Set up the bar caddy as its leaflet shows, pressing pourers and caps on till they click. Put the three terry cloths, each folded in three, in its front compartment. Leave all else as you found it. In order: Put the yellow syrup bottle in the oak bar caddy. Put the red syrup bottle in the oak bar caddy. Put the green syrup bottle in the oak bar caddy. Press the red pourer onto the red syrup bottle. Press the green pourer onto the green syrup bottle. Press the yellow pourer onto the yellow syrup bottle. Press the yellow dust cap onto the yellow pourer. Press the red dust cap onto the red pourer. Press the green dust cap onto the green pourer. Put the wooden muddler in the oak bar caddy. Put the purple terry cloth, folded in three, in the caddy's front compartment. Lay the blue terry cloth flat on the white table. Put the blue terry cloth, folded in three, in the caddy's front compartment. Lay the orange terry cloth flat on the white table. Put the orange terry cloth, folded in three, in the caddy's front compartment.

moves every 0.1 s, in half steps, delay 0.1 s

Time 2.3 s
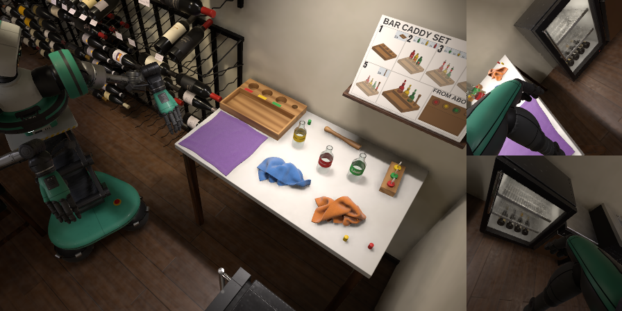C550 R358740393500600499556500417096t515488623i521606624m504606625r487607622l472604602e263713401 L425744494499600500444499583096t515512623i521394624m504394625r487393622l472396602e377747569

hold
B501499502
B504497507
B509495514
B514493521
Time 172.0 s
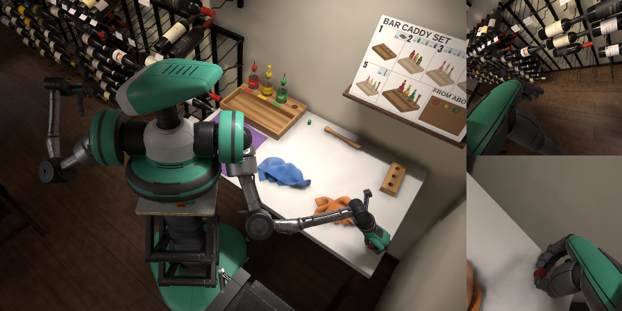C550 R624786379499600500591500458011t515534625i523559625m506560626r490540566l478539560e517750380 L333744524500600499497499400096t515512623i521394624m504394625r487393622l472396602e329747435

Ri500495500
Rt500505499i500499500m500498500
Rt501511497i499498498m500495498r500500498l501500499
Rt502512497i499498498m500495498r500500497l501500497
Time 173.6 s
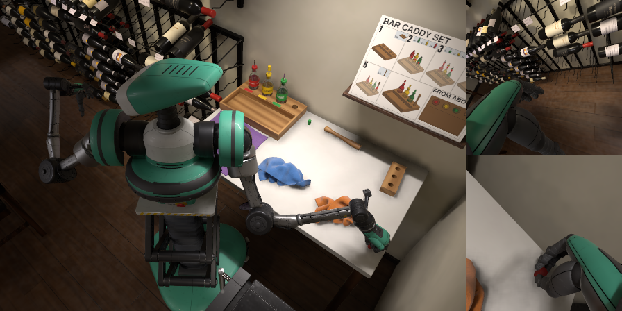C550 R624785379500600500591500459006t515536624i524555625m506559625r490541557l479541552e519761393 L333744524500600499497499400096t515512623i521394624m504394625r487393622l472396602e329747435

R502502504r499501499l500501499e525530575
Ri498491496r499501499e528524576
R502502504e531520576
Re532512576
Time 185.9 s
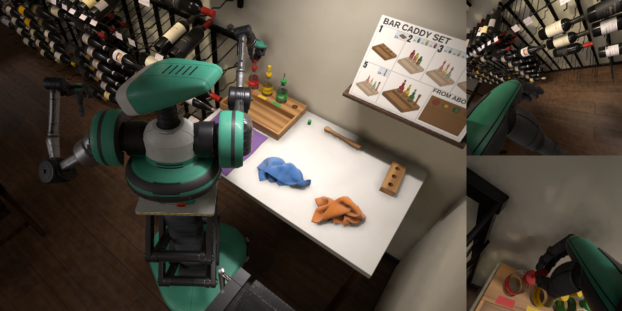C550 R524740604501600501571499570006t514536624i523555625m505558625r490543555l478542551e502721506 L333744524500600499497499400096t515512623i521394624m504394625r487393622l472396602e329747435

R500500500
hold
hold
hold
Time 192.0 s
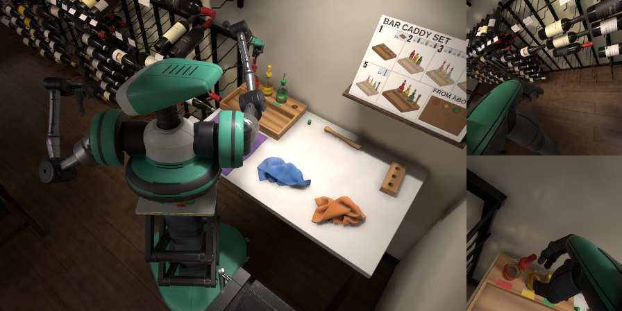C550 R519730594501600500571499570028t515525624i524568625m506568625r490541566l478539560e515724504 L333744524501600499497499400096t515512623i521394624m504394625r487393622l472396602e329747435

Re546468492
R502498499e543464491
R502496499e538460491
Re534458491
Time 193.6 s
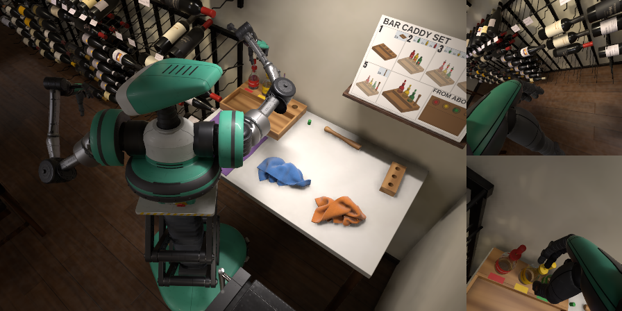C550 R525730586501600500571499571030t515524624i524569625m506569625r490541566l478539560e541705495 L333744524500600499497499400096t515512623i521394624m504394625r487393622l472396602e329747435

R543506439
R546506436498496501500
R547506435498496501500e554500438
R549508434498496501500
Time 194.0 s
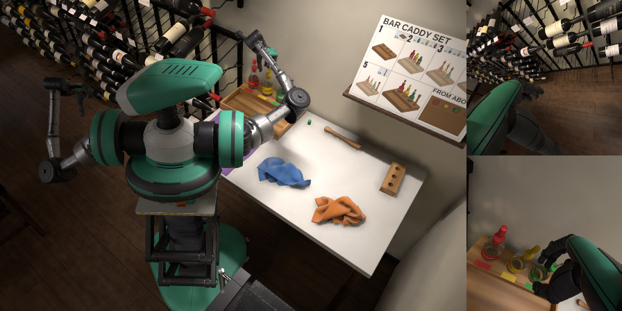C550 R534732573500600501569499573030t515524624i524569625m506569625r490541566l478539560e554708484 L333744524501600499497499400096t515512623i521394624m504394625r487393622l472396602e329747435

R549510434498496501500
R549512434
R552514435498498501500
R559522436
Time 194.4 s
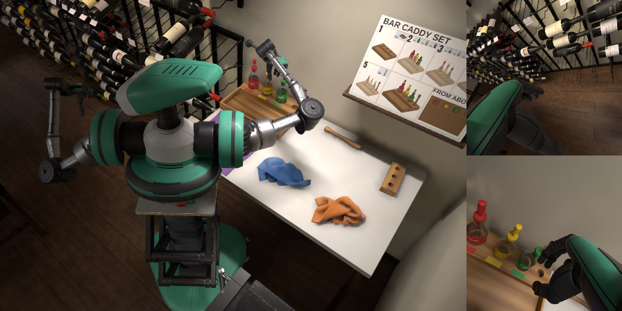C550 R544734559500600501567499574030t515524624i524569625m506569625r490541566l478539560e564708469 L333744524501600499497499400096t515512623i521394624m504394625r487393622l472396602e329747435

R564530437
R572538440
R577544444500500500500
R579552452
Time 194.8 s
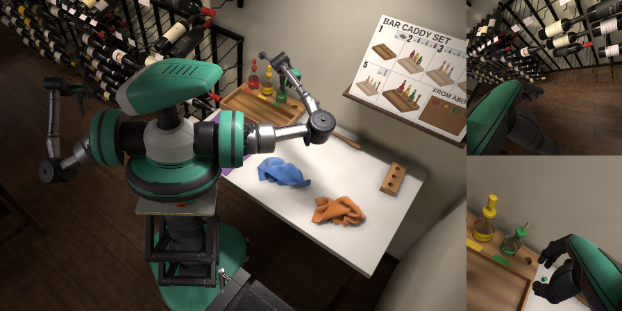C550 R558741546500600500567500575030t515524624i524569625m506569625r490541566l478539560e571706450 L333744524501600499497499400096t515512623i521394624m504394625r487393622l472396602e329747435

R576556460
R570558470
R564558480
R554558490
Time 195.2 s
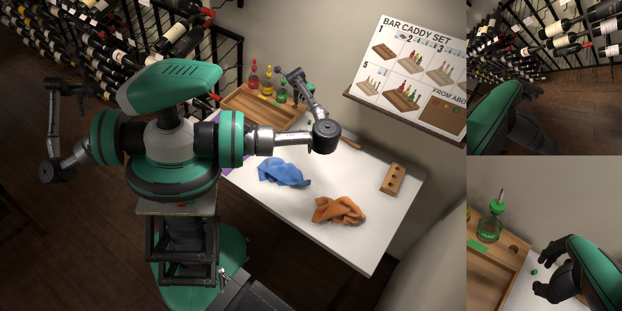C550 R574753538500600500566500575030t515524624i524569625m506569625r490541566l478539560e572703436 L333744524501600499497499400096t515512623i521394624m504394625r487393622l472396602e329747435

R543558500
R535560507
R532560510
R531560511502502499500
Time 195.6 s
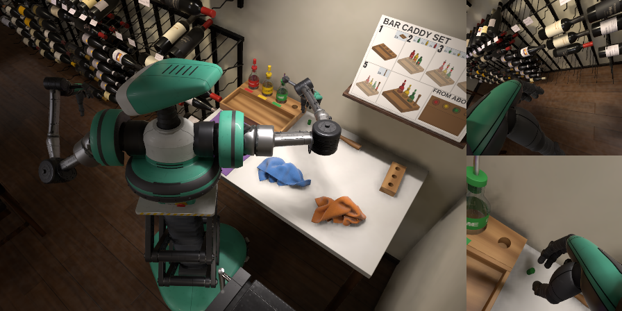C550 R583765538500600499566501575030t515524624i524569625m506569625r490541566l478539560e572703435 L333744524500600499497499400096t515512623i521394624m504394625r487393622l472396602e329747435

R526558511
R523554510
R519546510
R513528507
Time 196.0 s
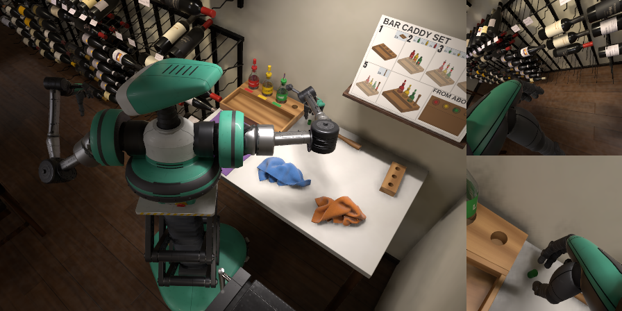C550 R588777541500600500567500574030t515524624i524569625m506569625r490541566l478539560e572706439 L333744524500600499497499400096t515512623i521394624m504394625r487393622l472396602e329747435

hold
hold
hold
hold
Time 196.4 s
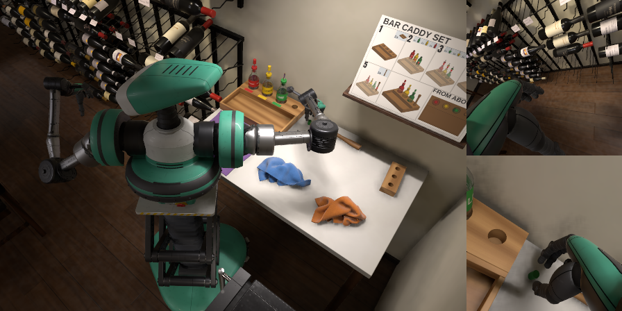C550 R589780541500600500567500574030t515524624i524569625m506569625r490541566l478539560e572708441 L333744524500600499497499400096t515512623i521394624m504394625r487393622l472396602e329747435

R503506501
R504512503
R504518503
R504520503
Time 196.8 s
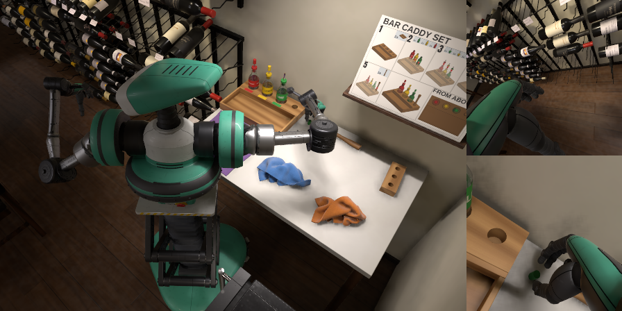C550 R590782542500600500567500575030t515524624i524569625m506569625r490541566l478539560e572708441 L333744524500600499497499400096t515512623i521394624m504394625r487393622l472396602e329747435

R503522501
R500522500
R499520498
R500516500
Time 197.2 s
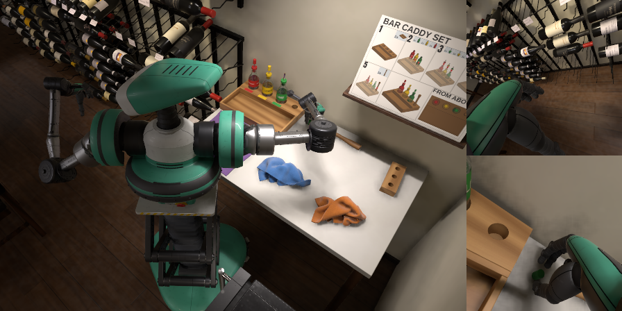C550 R590786542500600500567500575030t515524624i524569625m506569625r490541566l478539560e572709443 L333744524500600499497499400096t515512623i521394624m504394625r487393622l472396602e329747435

R500508500
hold
hold
R500500500t500504500i500498500m500498500
Rt500506500i500496500m500496500
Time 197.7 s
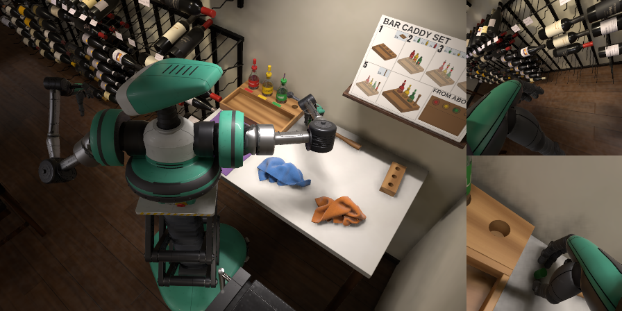C550 R590788542500600500567500575030t515524624i524569625m506569625r490541566l478539560e572710443 L333744524500600499497499400096t515512623i521394624m504394625r487393622l472396602e329747435

Rm500496500
Rt500505500i500496500m500496500
Rt500504500i500496500m500496500
Rt500505500i500496500m500496500
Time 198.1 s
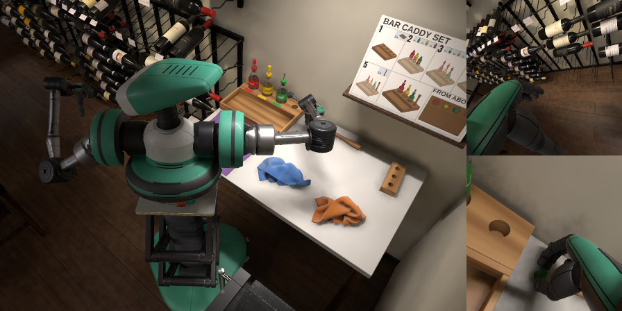C550 R590788542500600500567500575020t515530625i524565625m506564625r490541566l478539560e572710443 L333744524500600499497499400096t515512623i521394624m504394625r487393622l472396602e329747435

Rt500505500i500496500m500496500
Rt500505500i500496500m500496500
Rt500500499i500496500m500501500
Ri500496501m500501500
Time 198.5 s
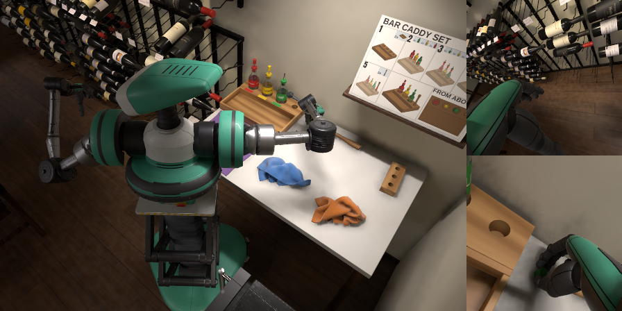C550 R590788542500600500567500575011t515535625i524560625m506561625r490541566l478539560e572710443 L333744524500600499497499400096t515512623i521394624m504394625r487393622l472396602e329747435

Ri500496500
Ri500494500
Rt500502500i499497499m500498500
Rt501508498i499496498m500496498r500500499l501501498
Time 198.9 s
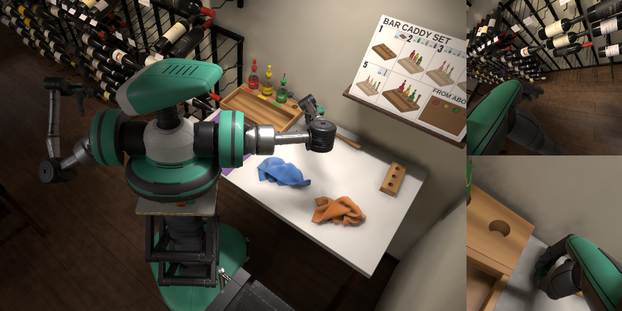C550 R590788542500600500567500575011t515533624i524556626m506562625r490541566l478539560e572710443 L333744524500600499497499400096t515512623i521394624m504394625r487393622l472396602e329747435

Rt502510497m500496498r500500497
Ri499496498m500496498l501501497
Rt501510497i499495498r500500497
Rt501511497i498493498m499494498r500500497l500500498
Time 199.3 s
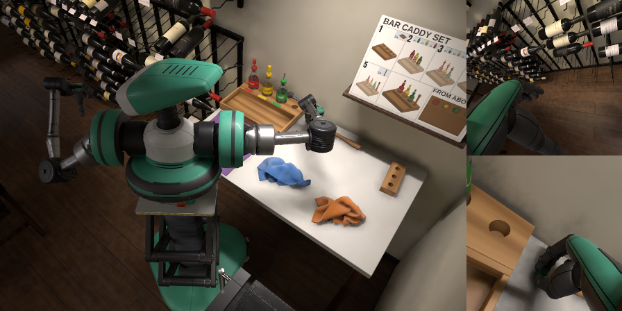C550 R590788542500600500567500575007t515536623i524555625m507560625r490541563l479540557e572710443 L333744524500600499497499400096t515512623i521394624m504394625r487393622l472396602e329747435

Rt501512496l500500498
R500496500r500500497l500500498
R499478498t502512496l500501498
R498456496r500501497l500501498
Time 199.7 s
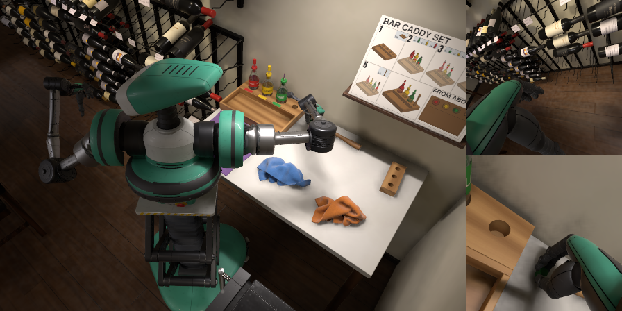C550 R590788542500600500567500575006t515536623i524555626m506560625r490541560l479540555e572710443 L333744524500600499497499400096t515512623i521394624m504394625r487393622l472396602e329747435

R497440495
R495432494i499493497r500501498l500501498
R489424492500502500500
R482418491500504500500
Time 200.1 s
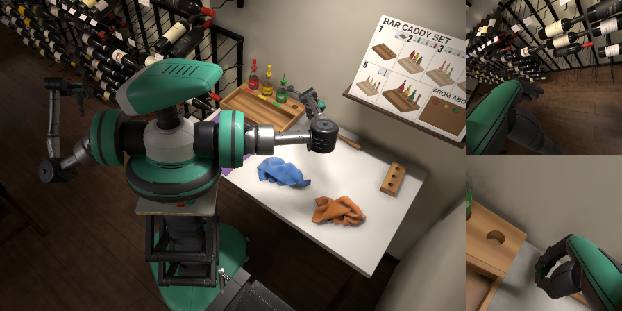C550 R589777541500600500567500574006t515536623i524555626m506560625r490541557l478541552e572707440 L333744524500600499497499400096t515512623i521394624m504394625r487393622l472396602e329747435

R475414491498504501500t502514495i498492497m500494497r500501499l500500499
R469410489498504501500t502516495m500493497
R468410490498504501500t502518494i497491497m500492497
R462416493499506503500
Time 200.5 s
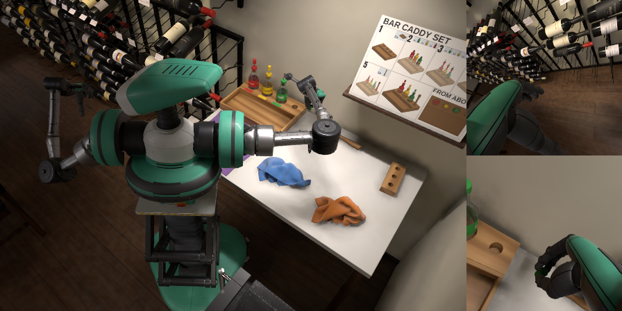C550 R584759539501600500569499572006t515536623i524554625m506559625r490542556l478542551e573703436 L333744524500600499497499400096t515512623i521394624m504394625r487393622l472396602e329747435

R460424501498508501500i497490496m500491496
R455430510498510501500t503516494
R443436529498512501500
R434440546498514501500e494518584
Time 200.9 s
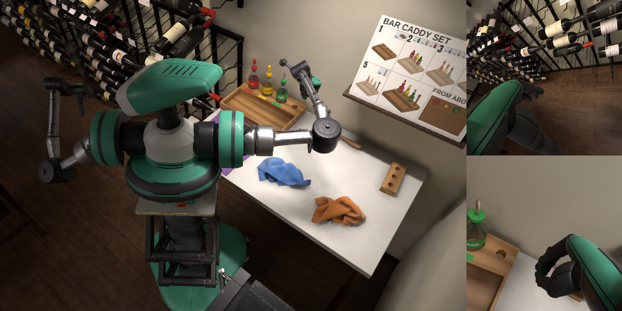C550 R576742539500600500573500568005t514537624i524555626m506560625r490543556l478542551e572703438 L333744524500600499497499400096t515512623i521394624m504394625r487393622l472396602e329747435

R429450559498514501500
R433458566499512498500
R444478565499510498500
R459488564500510500500t502514495i498492497m500493497r499501499
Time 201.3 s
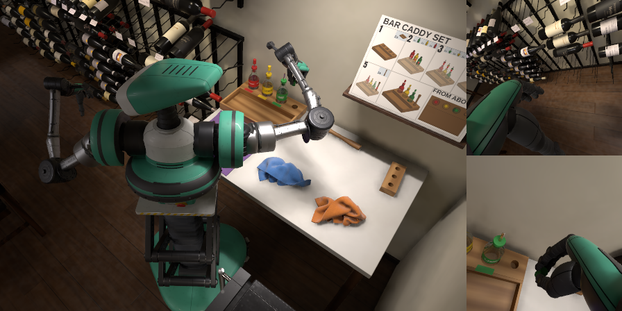C550 R562731550500600500580500560006t514537624i524555625m506560625r490543556l478542551e569706457 L333744524500600499497499400096t515512623i521394624m504394625r487393622l472396602e329747435

R476498567500508500500t502511496i499493497m500494497
R490500568500506500500
R497500564500506500500t502514495i498492497m500493497
R503500557502504499500t502516494
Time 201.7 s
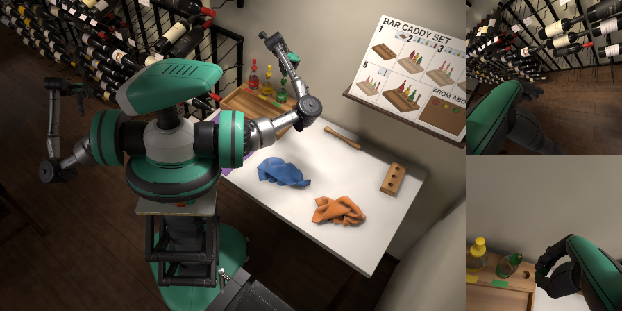C550 R556730564499600499583501555006t514536624i524554625m506560625r490543556l478542551e561707474 L333744524500600499497499400096t515512623i521394624m504394625r487393622l472396602e329747435

R502500535502502499500t503518493i497491496m499492496
hold
Rt502514495i498492497m500493497
R504500498502500499500t502511496i499493498m500494498
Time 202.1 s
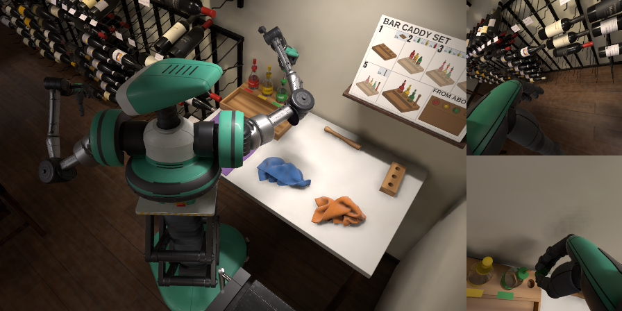C550 R556730572499600499584501553005t514537623i523555625m506560625r489543555l478542551e557707480 L333744524500600499497499400096t515512623i521394624m504394625r487393622l472396602e329747435

hold
R500500500
hold
hold
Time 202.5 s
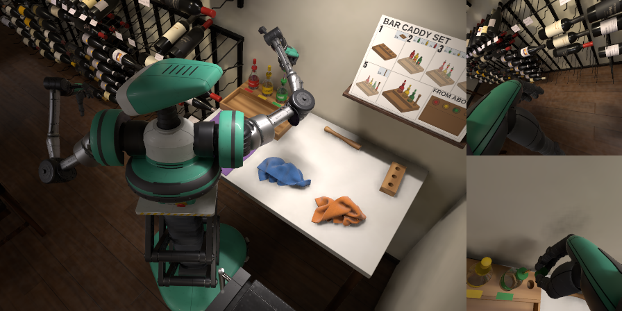C550 R557730572500600500584500554006t514536623i524555626m506560625r489543555l478542551e557707480 L333744524500600499497499400096t515512623i521394624m504394625r487393622l472396602e329747435

R504508507
R505518513
R505522518
R505520518
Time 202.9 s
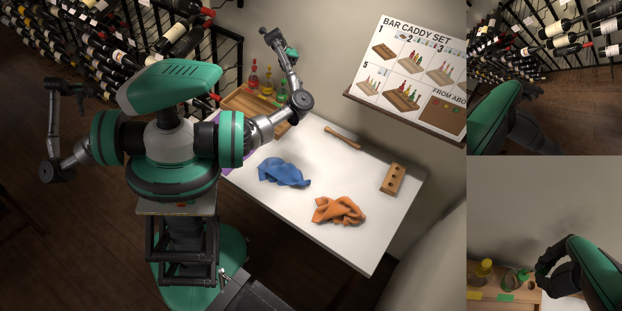C550 R557732573500600500584500554006t514536623i524555626m506560625r489543555l478542551e556708481 L333744524500600499497499400096t515512623i521394624m504394625r487393622l472396602e329747435

R501512511
hold
hold
hold
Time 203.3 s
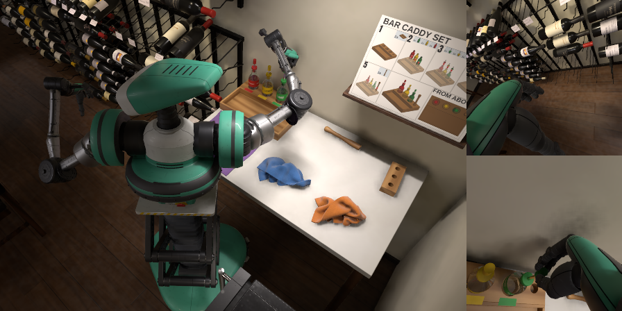C550 R558735576500600500584500554006t514536623i524555626m506560625r489543555l478542551e555709482 L333744524500600499497499400096t515512623i521394624m504394625r487393622l472396602e329747435

hold
R500500500
R502502499
R502504499
R500504500
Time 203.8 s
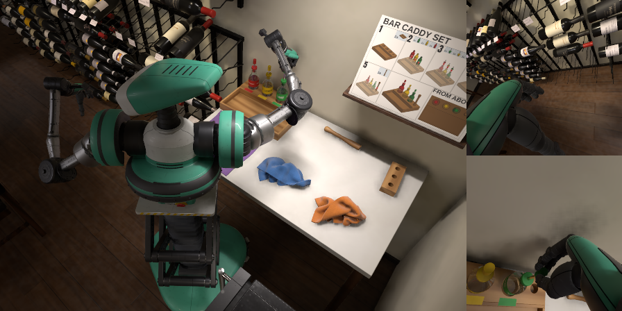C550 R558735576500600500584500554006t514536623i524555626m506560625r489543555l478542551e555709482 L333744524500600499497499400096t515512623i521394624m504394625r487393622l472396602e329747435

R500504500
R499506498
R499506498
R500506500
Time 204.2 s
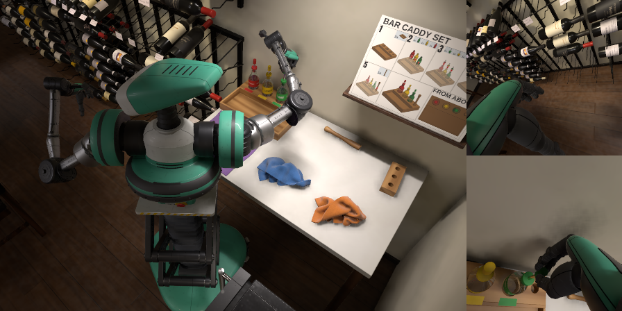C550 R558736576500600500584500554006t514536623i524555626m506560625r489543555l478542551e555709482 L333744524500600499497499400096t515512623i521394624m504394625r487393622l472396602e329747435

R500504500
R500504500
R500504500
R502506499
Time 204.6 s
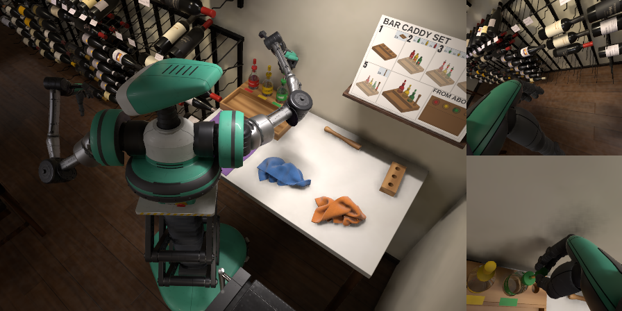C550 R558737576500600500584500554006t514536623i524555626m506560625r489543555l478542551e556710482 L333744524500600499497499400096t515512623i521394624m504394625r487393622l472396602e329747435

R502506499
R500504500
R500504500
R500504500
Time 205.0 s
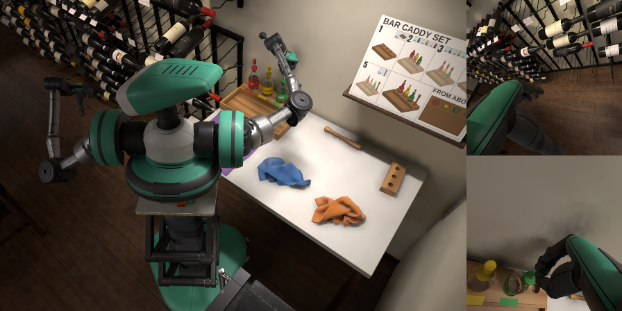C550 R558738576500600500584500554006t514536623i524555626m506560625r489543555l478542551e556710481 L333744524500600499497499400096t515512623i521394624m504394625r487393622l472396602e329747435

R500506500
R500506500
R500506500
R500504500
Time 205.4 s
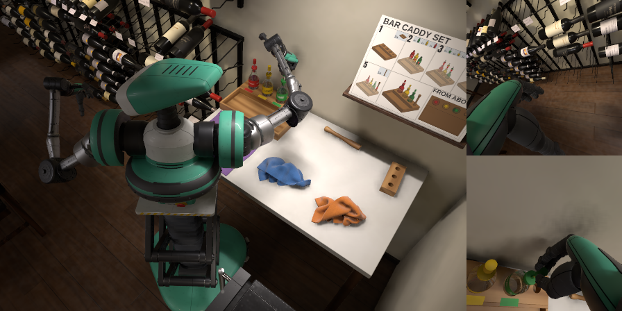C550 R558740576500600500584500554006t514536623i524554626m506560625r489543555l478542551e556711481 L333744524500600499497499400096t515512623i521394624m504394625r487393622l472396602e329747435

R499504498
R499504498
R500506500
R500508500
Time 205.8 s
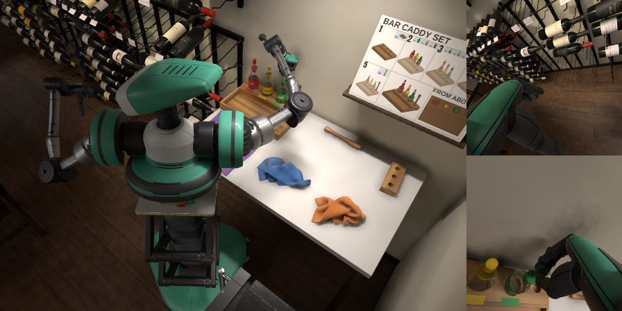C550 R558740576500600500584500554006t514536623i524554626m506559625r489543555l478542551e556711481 L333744524500600499497499400096t515512623i521394624m504394625r487393622l472396602e329747435

R500510500t502514495i498492496
R502500499t502516495i498491496m500493497
hold
R501500502
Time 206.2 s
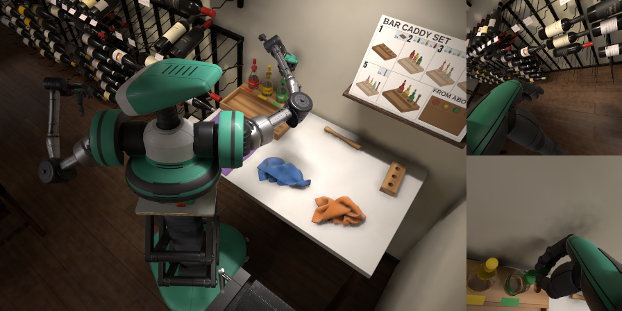C550 R558740576500600500584500554005t514536624i524554625m506559625r489543555l478542551e556711481 L333744524500600499497499400096t515512623i521394624m504394625r487393622l472396602e329747435

Ri497492497
hold
hold
R500502500t502512496i498493498m500494498
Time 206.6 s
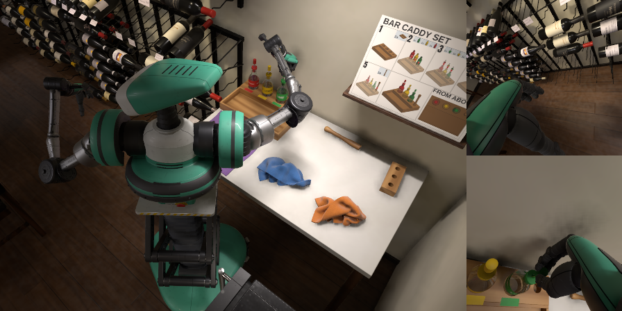C550 R558740576500600500584500554005t514536624i524554625m506559625r489543555l478542551e556711481 L333744524500600499497499400096t515512623i521394624m504394625r487393622l472396602e329747435

R500504500
R502504499t503513495i498492497
R502506499t503515495m500493497
Rt503517494i498490496m500492497
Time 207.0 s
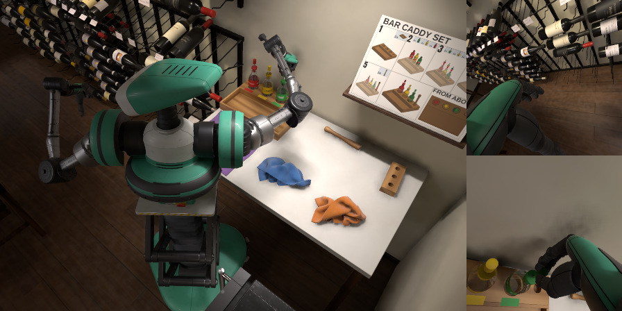C550 R558741576500600500584500554006t514536624i523554626m506559625r489543555l478542551e556711481 L333744524500600499497499400096t515512623i521394624m504394625r487393622l472396602e329747435

R500508500t503518493m500492496
hold
R502510499
R502512499
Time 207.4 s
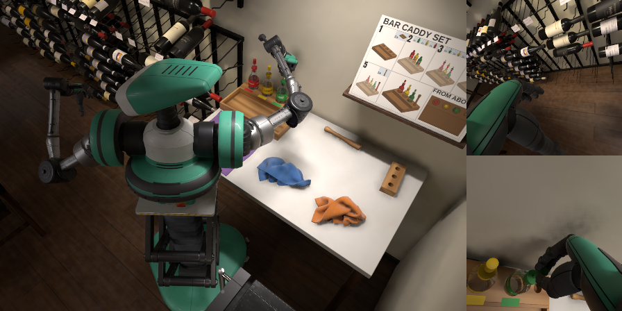C550 R557741576500600501584500554005t514537623i524554625m506559624r489543555l478542551e556711481 L333744524501600499497499400096t515512623i521394624m504394625r487393622l472396602e329747435

hold
R503512501
R503514501
hold
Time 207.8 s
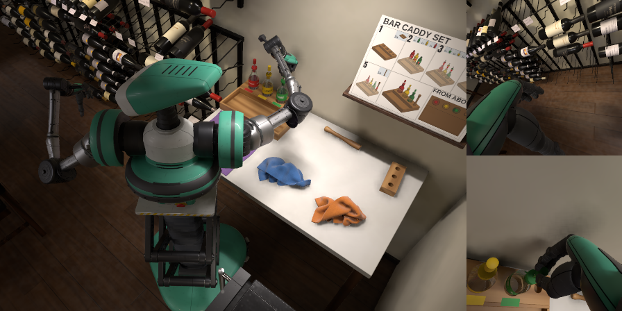C550 R558741576500600501584500554005t515537623i524554625m506559624r489543555l478542551e556711481 L333744524501600499497500400096t515512623i521394624m504394625r487393622l472396602e329747435

hold
R503508501
R502504499
R502500499
R503498501
R501496502
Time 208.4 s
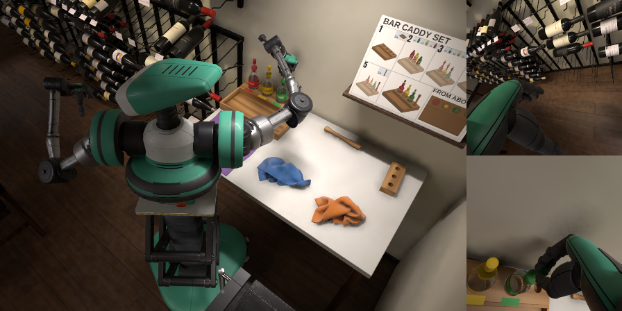C550 R558741576500600500584500554005t515537623i524554625m506560624r489543555l478542551e556711481 L333744524501600499497499400096t515512623i521394624m504394625r487393622l472396602e329747435

R500494500
Rt502511496i498493497m500495498
hold
hold
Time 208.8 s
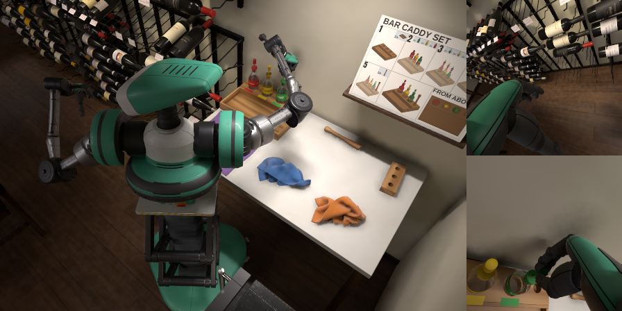C550 R558741576500600500584500554005t514537623i524554625m506560625r489543555l478542551e556711481 L333744524500600499497499400096t515512623i521394624m504394625r487393622l472396602e329747435

Rt502514495i498492497m500494498
Rt503516494m500493497
Rt503518493i498490496m500492497
hold
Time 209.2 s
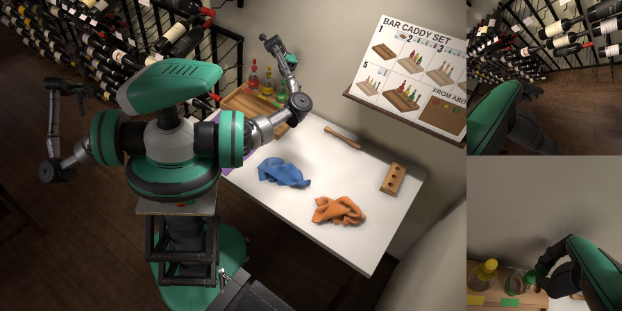C550 R558740576500600500584500554005t514537623i524554625m506560625r489543555l478542551e556711481 L333744524500600499497499400096t515512623i521394624m504394625r487393622l472396602e329747435

Ri497490496m500491497
Rt502513495i497493497m500493497
R499500498t501505499i499498499m500498499
R499502498t500499500i501500500m500501500
R500502500t500499500i501501500m500502500
Rt500499500i500502500m500502500
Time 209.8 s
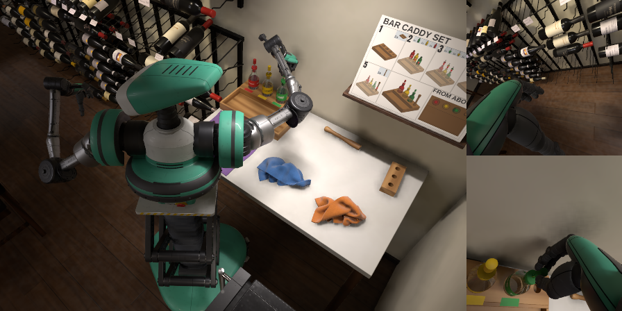C550 R558741576500600500584500554008t514535624i525555625m506561625r489543555l478542551e556711481 L333744524500600499497499400096t515512623i521394624m504394625r487393622l472396602e329747435

Rt500498500i500503500m500503500
Rt501494500i500508500m500506500r500499501l500499501
Rt501489500i500513500m500509500r500499502
R499498498t501492500i499511500m500505500r500498506l501498505
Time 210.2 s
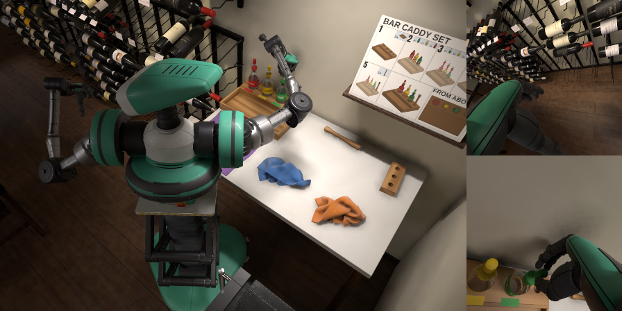C550 R558741576500600500584500554018t514530624i525560625m506566625r490543556l478541551e556711481 L333744524500600499497499400096t515512623i521394624m504394625r487393622l472396602e329747435

R499482498r500499504l501499504
R498466496r500498506l501498504
R496458493t500500501r500499505l501499503
R493460481
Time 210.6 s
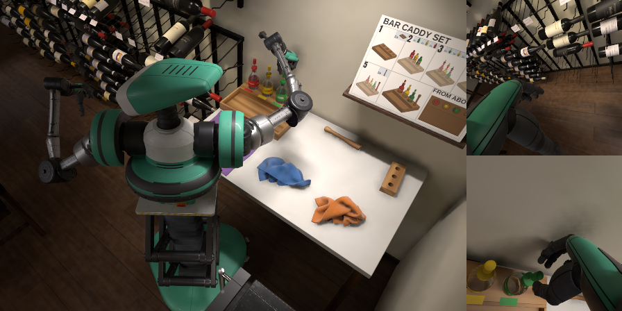C550 R557736575500600500584500554030t515524624i524569625m506569625r490540562l478539556e556710481 L333744524500600499497499400096t515512623i521394624m504394625r487393622l472396602e329747435

R486468455l501500502
R484482434r500500501
R489492449l500500501
hold
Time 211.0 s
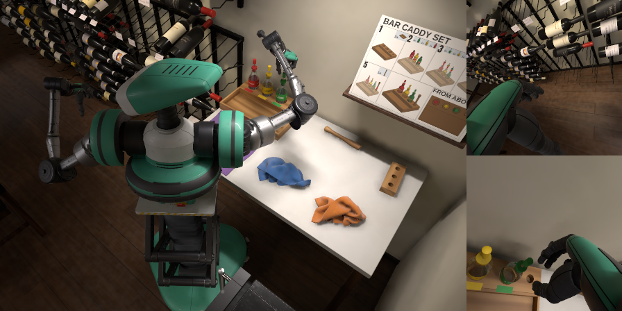C550 R555731566500600501585499553030t515524625i524569625m506569625r490540565l479538558e559709476 L333744524501600499497499400096t515512623i521394624m504394625r487393622l472396602e329747435

R499502498l500501501
hold
R503502496t500498500i500502500m500502500
R511506478500498500500t500497500i500503500m500503500
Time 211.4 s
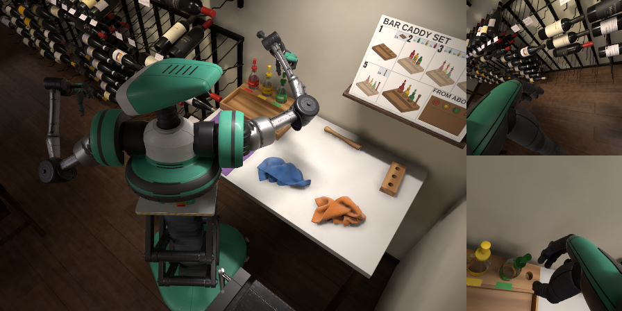C550 R554731565500600500584500554030t515524625i524569625m506569625r490540566l479539559e561709475 L333744524500600499497499400096t515512623i521394624m504394625r487393622l472396602e329747435

R521512458
R530516444501496497500
R534520440501494497500
R537524436502494499500
